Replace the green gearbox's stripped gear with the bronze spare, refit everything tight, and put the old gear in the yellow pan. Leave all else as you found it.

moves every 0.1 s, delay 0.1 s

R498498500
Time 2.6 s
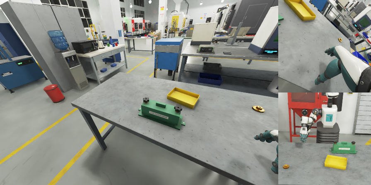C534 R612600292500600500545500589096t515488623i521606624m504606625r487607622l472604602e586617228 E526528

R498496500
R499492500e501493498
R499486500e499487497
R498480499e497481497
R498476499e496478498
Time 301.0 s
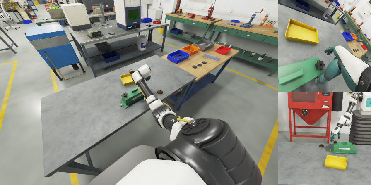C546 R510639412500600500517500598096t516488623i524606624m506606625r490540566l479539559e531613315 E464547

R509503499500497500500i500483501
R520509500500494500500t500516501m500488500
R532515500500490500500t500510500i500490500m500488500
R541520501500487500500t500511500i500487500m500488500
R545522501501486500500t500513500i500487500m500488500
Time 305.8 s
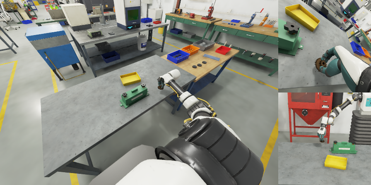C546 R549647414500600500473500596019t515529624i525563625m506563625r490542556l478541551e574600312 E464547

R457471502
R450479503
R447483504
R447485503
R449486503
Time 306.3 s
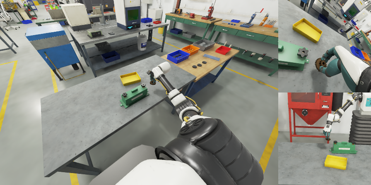C547 R526637416500600500473500596019t515529624i524563626m506563625r490543556l478542551e555606317 E464547

R450486503
R457487502
R469490501
R482493499
hold
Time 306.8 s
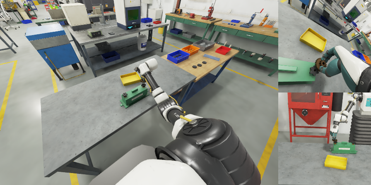C547 R508632418500600500473500596019t516529624i524563626m506563625r490543556l478542551e537607321 E464547

R499497499
hold
hold
hold
R499497498t500513496 B500497507
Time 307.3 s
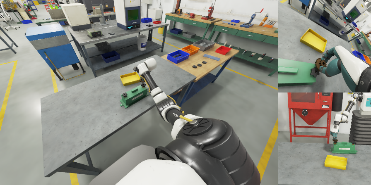C547 R507632418500600500473500596019t516529624i524563626m506563625r490543556l478542551e536607321 E464547

B500490520
B500483535
B501477547
B501472557
B501467566
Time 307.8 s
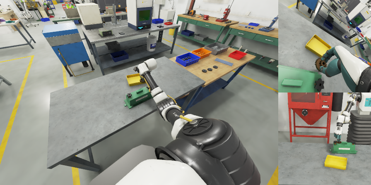C546 R508632419500600500473500596019t515529624i524563626m506563625r490543556l478542551e537607322 E464547

B502466570
B502465573
B502466570
B502467567
B501471559
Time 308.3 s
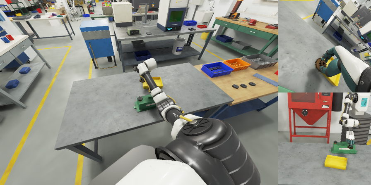C547 R507632418500600500473500596019t515529624i524563626m506563625r490543556l478542551e535607321 E464547

B500475550
B500481538
B500489524
hold
hold
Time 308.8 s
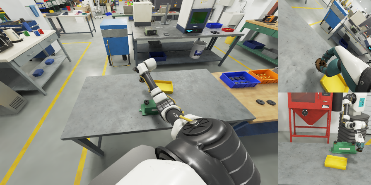C547 R506632417500600500473500596019t515529624i524563626m506563625r490543556l478542551e535607320 E464547

hold
Rt502512497
hold
hold
hold
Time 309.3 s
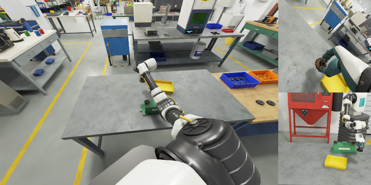C547 R507632418500600500473500596019t515529624i524563626m506563625r490543556l478542551e536607321 E464547

hold
hold
hold
hold
R507501500500502500500
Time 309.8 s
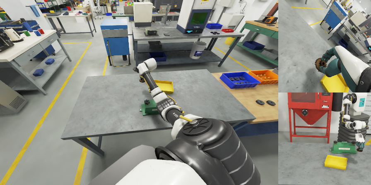C546 R507632418500600500473500596019t515529624i524563626m506563625r490543556l478542551e536607321 E464547

R516504502500506500500
R530511504500511500500
R541515506500514500500
R547519507500516500500
R550519508501518500500
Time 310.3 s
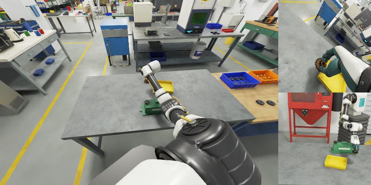C547 R522639421500600499490501600019t515529624i524563626m506563625r490543556l478542551e544607320 E464547

R550520508501518500500
R549519508500518499500
R549519508500517499500
R547518508501517499500
R536513505501513500500
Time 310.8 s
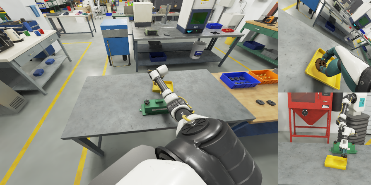C547 R547650425500600500521500598019t515529624i524563626m506563625r490543556l478542551e550604321 E464547

R523507503501509500500
R512502501
hold
hold
hold
R499504501
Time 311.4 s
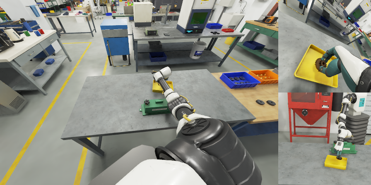C547 R553653427500600500528500596019t515529624i524563626m506563625r490543556l478542551e550603321 E464547

R499511504
R499520504
R499524502500500499500
R499524499
R499519498
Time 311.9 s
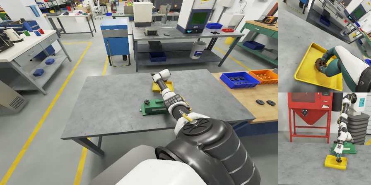C547 R553662429500600500528500596019t515529624i524563626m506563625r490543556l478542551e543601325 E464547

R499510497500500500500
hold
R500498497
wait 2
Rt500506499i499496499m500497499
Rt501500500i500499500m500499500
Rt500498500i500502500m500502500
Rt500496500i500504500m500505500
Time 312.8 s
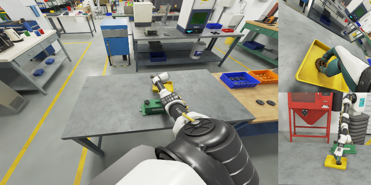C546 R553667429500600500528500596021t515527624i524563626m506564625r490543556l478542551e541600326 E464547

Rt500493500i500510499m500508500r500499502l500499501
R500498498i499510499m500508500r500496504l501497503
Rt500497500i500506499m500504500r500499505l500499504
Ri500501500r500499503l501499503
Rr500500506l501500506
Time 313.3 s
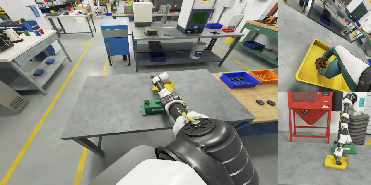C547 R553667429500600500528500596036t515521624i524573625m506572625r490541560l478540554e541600326 E464547

hold
Ri500499500r500499505
Rr500500502
hold
R500496497t500494500i500506500m500507500
R500490498t500491500i500510500m500510500
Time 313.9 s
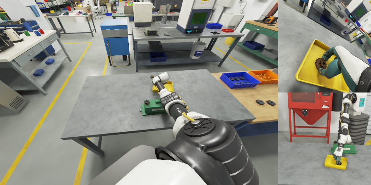C547 R553667429500600500528500596037t515521624i524573625m506573625r490540566l479539559e541600326 E464547

R500481498t500491500
R500470498
R499463496
R494458489
R488458480
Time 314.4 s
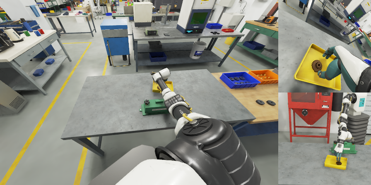C547 R552653428501600500528500596055t515512624i524582625m506582625r490540566l479540559e549603322 E464547

R480464470
R475470464
R472474461
R474476463
R479481470
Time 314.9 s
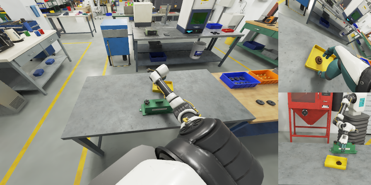C546 R541639412501600501528499596055t515512624i524582625m506582625r490540566l479540559e559608313 E464547

R485487479
R492493489
hold
hold
hold
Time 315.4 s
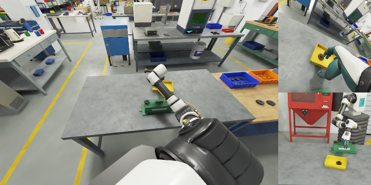C546 R537636406500600500528500596055t515512624i524582625m506582625r490540566l479540559e561610311 E464547

hold
R499498498
hold
hold
hold
hold
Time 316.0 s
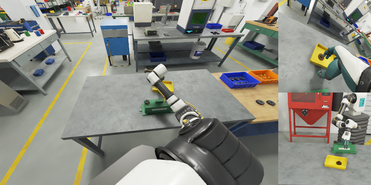C546 R537635406500600500528500596055t515512624i524582625m506582625r490540566l479540559e561610311 E464547

hold
hold
hold
hold
hold
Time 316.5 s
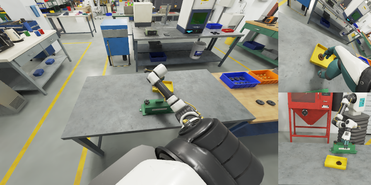C546 R537635406500600500528500596055t515512624i524582625m506582625r490540566l479540559e561610311 E464547

done
